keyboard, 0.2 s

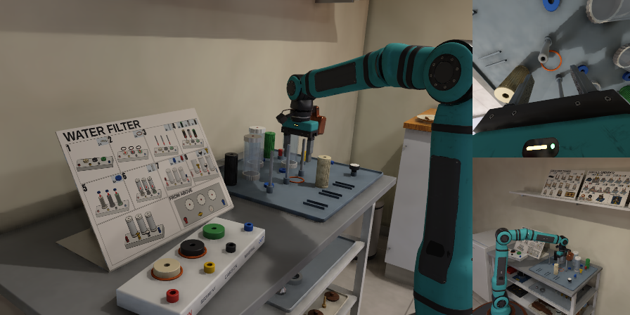R 216 368 1297, 0 100 0, -77 0 64, 72. Camera 461, 1 28 96, 100 -4 0

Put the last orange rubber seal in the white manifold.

> d1 f26 w1
